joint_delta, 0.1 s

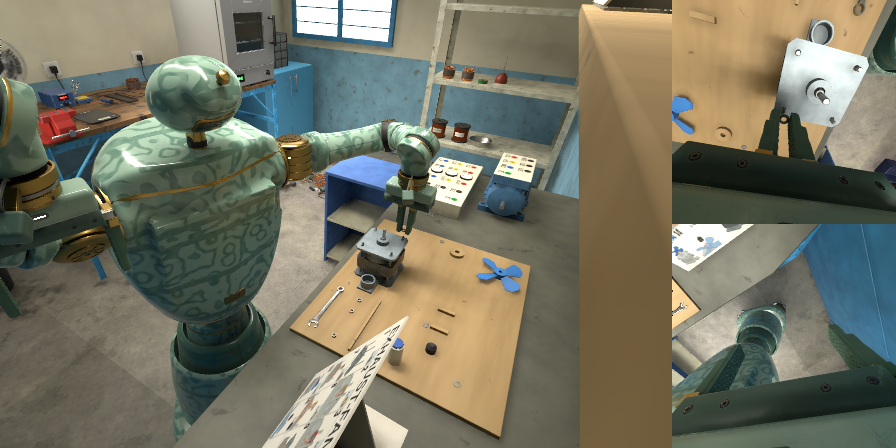R joints 154 64 -93 122 -105 148 -173, 318 -278 316, 0 0 -100, 0 -100 0, 110. L joints 106 81 -77 126 -127 130 -75, 386 364 141, 0 0 -100, -96 -27 0, 12. Torso joints 238. Base. Camera 778 -272 633, -59 59 -56, 69 72 3

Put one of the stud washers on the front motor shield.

L491499498501501486509497 B500500500
